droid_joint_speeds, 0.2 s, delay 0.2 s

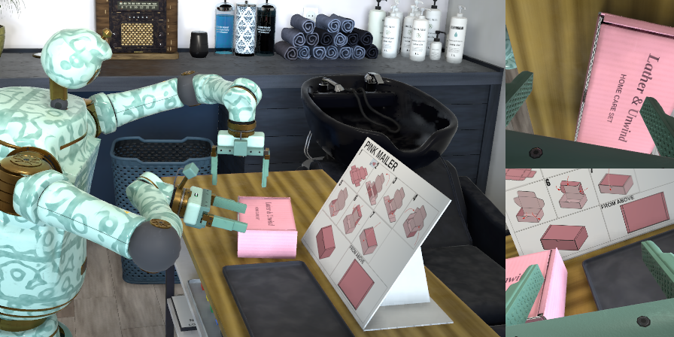R joints 93 33 -95 138 49 -132 142, 527 -98 131, 97 2 -23, 2 -100 1, 100. L joints 117 29 -89 95 -118 119 115, 520 117 139, 0 0 -100, 100 -2 0, 110. Torso joints 222. Base. Camera 525 -1578 741, 1 95 -32, 100 0 4

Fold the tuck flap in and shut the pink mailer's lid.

[0.00, 0.00, 0.01, 0.01, 0.01, 0.00, 0.00, 0.00, 0.00, 0.00, 0.00, 0.01, 0.00, 0.00, 0.01, 0.00, 0.000, 0.000, 0.000, 0.00]
